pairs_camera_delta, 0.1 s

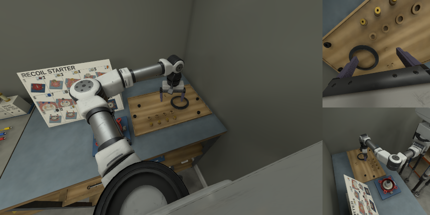R 62 -49 683, 0 65 76, -100 0 0, 110. Base. Camera 571, 0 -65 -76

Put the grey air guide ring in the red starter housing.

position x=+38 y=-10 z=+24 rotation rx=+0.5 ry=+0.1 rz=-0.7 | base forward=+0 left=+0 turn_left=+0.0
